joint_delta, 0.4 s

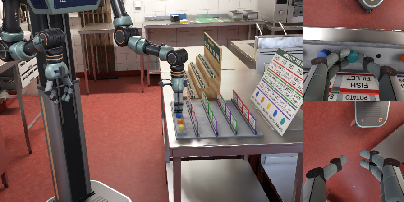R joints -24 2 133 2 -109 -90, 276 -241 169, 0 0 -100, -2 100 0, 26, tips 0 -22 146, 12 21 147, -12 21 147. L joints 17 -4 67 -4 -84 -47, 504 204 41, 0 0 -100, -67 75 0, 15, tips 0 17 146, 12 -15 147, -12 -15 147. Torso joints 945. Base. Camera 1351 -905 594, -63 69 -35, 75 66 -4

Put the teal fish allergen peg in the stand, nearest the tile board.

R500500500500500500499t500499501i500500500m500500500 L487500557500456496485t500489495i500507497m500506497 B500500500
